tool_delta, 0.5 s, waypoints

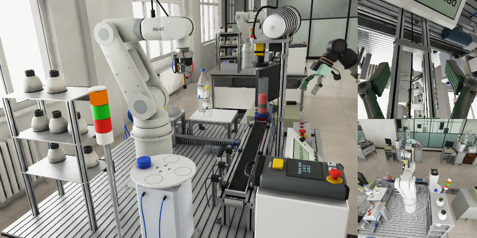R 584 361 1346, -53 85 -6, 12 1 -99, 87. Base. Camera 839, -2 33 94, 100 6 0

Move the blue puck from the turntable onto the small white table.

R500500501 B501650501
